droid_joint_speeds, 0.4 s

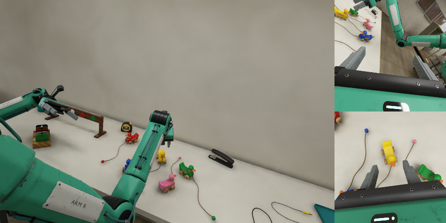R joints 33 26 -3 91 27 -91 160, 717 -408 980, 52 3 -85, 35 -92 18, 57. L joints 33 22 -27 94 -69 77 -34, 559 33 1066, -21 -97 -13, -86 12 49, 110. Torso joints 704. Camera -38 -616 1451, 90 25 -35, 33 -93 17

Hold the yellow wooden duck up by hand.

[-0.04, -0.16, 0.09, -0.27, -0.21, 0.25, -0.15, 0.61, 0.00, 0.00, 0.00, 0.00, 0.00, 0.00, 0.00, 0.00, 0.002]
